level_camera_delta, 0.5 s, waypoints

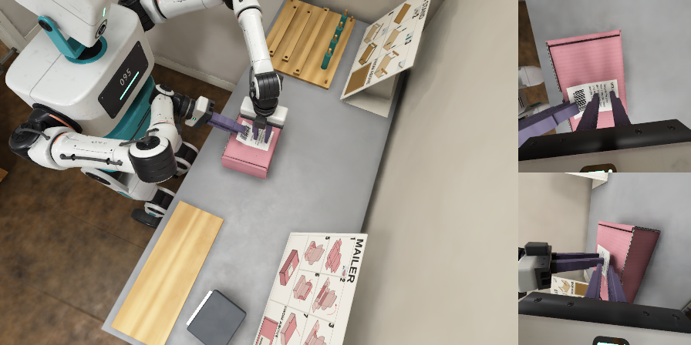R -21 858 502, 88 46 -12, -44 89 14, 13. L 50 870 485, 0 100 0, 96 0 -29, 26. Base. Camera 959, 5 92 38, 100 -5 0

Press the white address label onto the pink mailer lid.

R471494485505501516517 L499496501500500500501
